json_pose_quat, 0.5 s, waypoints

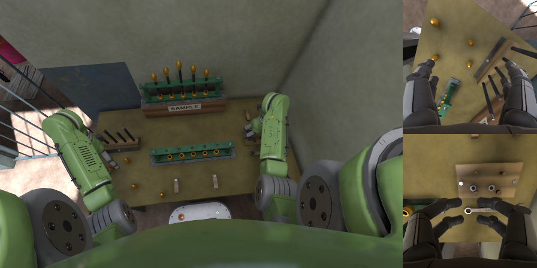R 432 -304 87, 0 1 -100, -1 -100 -1, 24, tips 19 -20 130, 18 20 131, -18 20 130, -18 -19 131. L 385 353 162, 0 0 -100, 88 47 0, 126, tips 18 74 147, 18 -74 147, -18 -73 147, -18 74 147. Base. Camera 94 -7 878, 43 -5 -90, -11 -99 0
{"right": {"position": [0.432, -0.304, 0.087], "rotation": [0.006, -1.000, 0.004, 0.001], "gripper": 0.024, "thumb": [0.019, -0.020, 0.130], "index": [0.018, 0.020, 0.131], "middle": [-0.018, 0.020, 0.130], "ring": [-0.018, -0.019, 0.131]}, "left": {"position": [0.385, 0.353, 0.162], "rotation": [0.000, -0.514, -0.858, 0.000], "gripper": 0.126, "thumb": [0.018, 0.074, 0.147], "index": [0.018, -0.074, 0.147], "middle": [-0.018, -0.073, 0.147], "ring": [-0.018, 0.074, 0.147]}, "base": [0.000, 0.000, 0.000]}

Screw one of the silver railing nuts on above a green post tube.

{"right": {"position": [0.434, -0.318, 0.024], "rotation": [0.002, -0.994, -0.112, -0.001], "middle": [-0.018, 0.020, 0.131], "ring": [-0.018, -0.020, 0.131]}, "left": {"thumb": [0.018, 0.074, 0.146], "middle": [-0.018, -0.074, 0.147]}}
